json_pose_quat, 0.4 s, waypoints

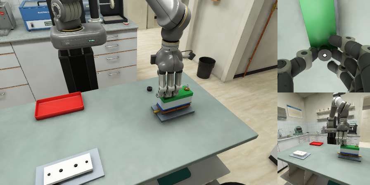R 627 302 134, 1 0 -100, 98 -18 1, 23, tips 0 -22 176, 30 18 177, 0 24 179, -30 20 177. Base. Camera 1121 -7 545, -74 30 -60, 36 93 2
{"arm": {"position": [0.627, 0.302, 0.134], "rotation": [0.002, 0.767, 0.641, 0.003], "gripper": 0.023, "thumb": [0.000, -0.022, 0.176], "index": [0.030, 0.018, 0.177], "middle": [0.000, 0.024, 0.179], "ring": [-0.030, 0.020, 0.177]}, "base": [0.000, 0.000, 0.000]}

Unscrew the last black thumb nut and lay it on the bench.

{"arm": {"position": [0.627, 0.300, 0.134], "rotation": [0.000, 0.421, 0.907, 0.000], "gripper": 0.008, "thumb": [0.000, -0.019, 0.175], "index": [0.030, 0.017, 0.177], "middle": [0.000, 0.017, 0.178], "ring": [-0.030, 0.018, 0.177]}}
